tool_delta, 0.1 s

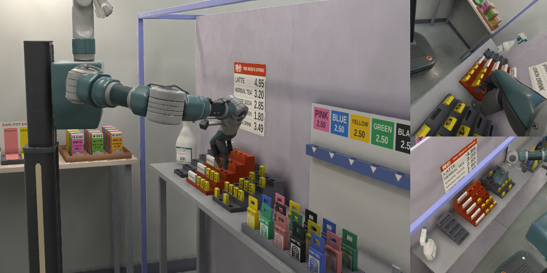R 58 403 1932, 16 99 5, -46 3 89, 9, tips 15 30 124, 15 65 125, 7 43 74, -10 40 66, -21 39 60. Base. Camera 519, 0 16 99, 100 0 0

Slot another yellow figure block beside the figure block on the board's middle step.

R513470503500502456499t500500500i500500500m500500500r500500500l500500500 B500500500
